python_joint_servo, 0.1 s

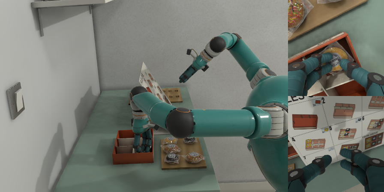R joints 148 87 -76 137 -93 91 -4, 462 -190 231, 71 -3 -71, -5 -100 -1, 15, tips 0 -16 145, 12 16 147, -12 15 147. L joints 117 68 -76 94 -80 91 130, 556 202 38, 1 -1 -100, 23 97 -1, 12, tips 0 15 145, 12 -14 146, -12 -14 146. Torso joints 361. Base. Camera 142 1418 671, 29 -91 -30, -96 -29 -6
right.servo_j([2.583, 1.514, -1.330, 2.397, -1.626, 1.580, -0.070])
right.gripper.move(0.015)
right.move_thumb(0.000, -0.016, 0.145)
right.move_index(0.012, 0.016, 0.147)
right.move_middle(-0.012, 0.015, 0.147)
left.servo_j([2.039, 1.182, -1.321, 1.635, -1.400, 1.589, 2.260])
left.gripper.move(0.012)
left.move_thumb(0.000, 0.015, 0.145)
left.move_index(0.012, -0.014, 0.146)
left.move_middle(-0.012, -0.014, 0.146)
torso.move(0.361)
base.move(0.000, 0.000, 0.000)

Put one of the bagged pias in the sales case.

right.servo_j([2.582, 1.514, -1.330, 2.397, -1.627, 1.580, -0.070])
left.servo_j([2.033, 1.178, -1.316, 1.630, -1.403, 1.591, 2.172])
left.gripper.move(0.014)
left.move_thumb(0.000, 0.016, 0.145)
left.move_index(0.012, -0.015, 0.146)
left.move_middle(-0.012, -0.015, 0.147)
